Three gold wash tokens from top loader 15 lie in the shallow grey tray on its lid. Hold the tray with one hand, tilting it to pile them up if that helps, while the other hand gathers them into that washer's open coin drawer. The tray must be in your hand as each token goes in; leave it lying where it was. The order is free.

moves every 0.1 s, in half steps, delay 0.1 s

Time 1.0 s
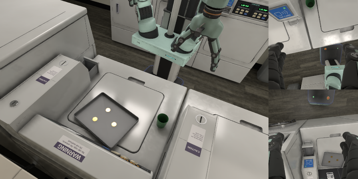C549 R484592488500600500582500442152t500408677i515590678m485590678e507565563 L568611393500600500418500558152t500592677i515409678m485409678e596585465

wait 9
R500502500 L499500498500498500500
R499510493t500504500i500497500m500497500 L492506497500492503500t500496500i500504500m500504500
R498520483t500507500i500493500m500493500 L482514492500484506500t500493500i500508500m500507500
R498532473t500510500i500490500m500490500 L473524487499478508500t500490500i500510500m500510500
R495542464500502500500t500510500i500490500m500490500 L465530480499472508500t500490500i500510500m500510500
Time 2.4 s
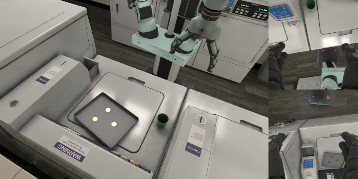C549 R484595485500600500582500442148t500414677i515585679m485585679e507565562 L566613392497600500414498551148t500586677i515416678m485415678e596585465

R494550460t500509500i500490500m500490500 L459534477498470510500t500491500i500510500m500510500
R495554454t500507499i500490499m500490499 L452538475498470510500t500493500i500510500m500510500
R496554456t500506499i500490499m500490499 L452538475498470510500t500494500i500511500m500511500
R495554454t500506500i500490500m500490500 L452538475498470510500t500494500i500511500m500511500
R495554454497502500500t500507500i500490500m500490500 L453538477498472510500t500493500i500511500m500511500
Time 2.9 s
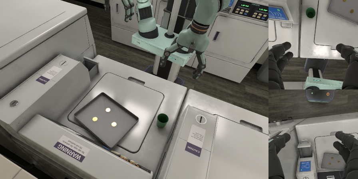C549 R483609474500600501581500441119t500427676i515568678m485568678e506568555 L554623385489599497404491525119t500574677i515432678m485432678e594588463

R496554456t500508500i500489500m500489500 L453540477496472511500t500493500i500511500m500511500
R495554457500502500500t500508500i500488500m500488500 L455540475496470511500t500492500i500511500m500511500
R495554454t500508500i500488500m500488500 L453538477498470510500t500492500i500511500m500511500
R495554454t500508500i500488498m500488498 L453540477498470510500t500491500i500511500m500511500
R495554454t500509500i500488493m500488493 L453542477498470510500t500491500i500512500m500512500
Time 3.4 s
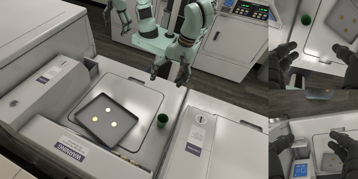C549 R482624462500600501580501440091t500438677i515551678m485551678e505574546 L541634379483598492402482498091t500562677i515448678m485448678e591591462

R496554456497502500500t500509500i500489488m500489488 L455540478496470511500t500491500i500512500m500512500
R495554454t500509500i500490485m500490485 L455540475496470511500t500491500i500512500m500512500
R495554454t500509497i500490489m500490489 L456542477498470510500t500491500i500512500m500512500
R493554456t500510492i500490494m500490494 L456544477498470510500t500490500i500512500m500512500
R493556456498502501500t500511487i500490498m500490498 L458544479498470510500t500489500i500512500m500512500
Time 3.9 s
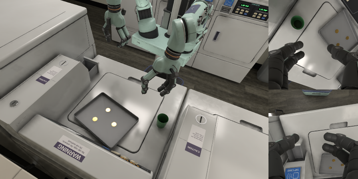C549 R481639449500600500580500439059t500452675i515533661m485533661e504582535 L529646372477596484408474471060t500548677i515466678m485466678e586594461

R496554456t500511485i500494499m500494499 L458544479498472510500t500489500i500512500m500512500
R495554454t500510490i500496500m500496500 L458544479498472510500t500489500i500506500m500506500
R495554454t500508495i500498500m500498500 L459548480498470510500t500489499i500506499m500506499
R495556454500502500500t500507499 L460550482496470511500t500489499m500504499
R496554456t500506500 L464550483496470511500t500488500i500504500m500504500
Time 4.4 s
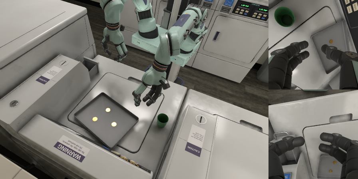C549 R479654437500600500579500439034t500469659i515525660m485525660e503593523 L518658366474594476422466448030t500532677i515479678m485479678e580599460

R496550459t500497501i500498499m500498499 L471546485498470510500t500498500i500502500m500502500
R497544463t500502500i500500499m500500499 L479540491498472510500t500492497i500508498m500508498
R495534470i500501500m500501500 L487530498499476508500t500498500i500501500m500501500
R497524479t500504499i500501500m500501500 L496518498498480507500t500496500i500499500m500499500
R498512489 L499510498498488504500t500501501i500497501m500497501
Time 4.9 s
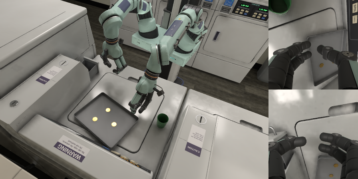C549 R479666427500600501578500438030t500472659i515525660m485525660e502610512 L512669363474591468441459431015t500522676i515484677m485484677e576600461

L500502500t500494498i500504499m500504499
Lt500500501i500499500m500499500
Lt500498500i500501500m500501500
L500502503t500501501i500497501m500497501
R500500500500502500500 L500514506
